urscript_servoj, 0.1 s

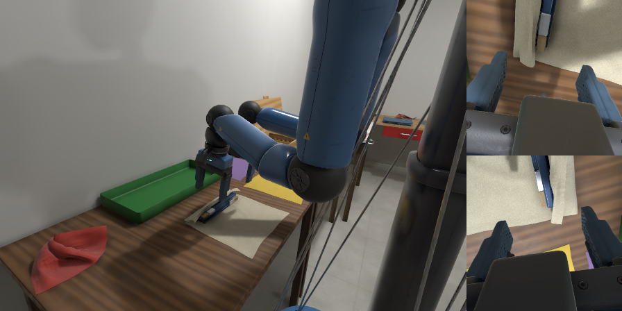R joints -27 -4 108 -4 -97 -64, 407 -65 117, 14 0 -99, 99 0 14, 80. L joints -22 -5 110 -3 -97 -68, 406 93 118, 14 0 -99, -99 0 -14, 80. Torso joints 776. Base. Camera -2 626 456, 50 -80 -32, -84 -54 4
servoj([-0.4706, -0.0614, 1.8821, -0.0648, -1.6950, -1.1156]) # right
rq_move(38) # right
servoj([-0.3915, -0.0920, 1.9146, -0.0502, -1.6954, -1.1932]) # left
rq_move(37) # left
set_torso([0.776])
set_base([0.000, 0.000, 0.0000])

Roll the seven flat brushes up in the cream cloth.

servoj([-0.4661, -0.0548, 1.8691, -0.0599, -1.6960, -1.1190]) # right
rq_move(57) # right
servoj([-0.3907, -0.0926, 1.9052, -0.0492, -1.6864, -1.1937]) # left
rq_move(56) # left
set_base([0.000, 0.000, 0.0001])
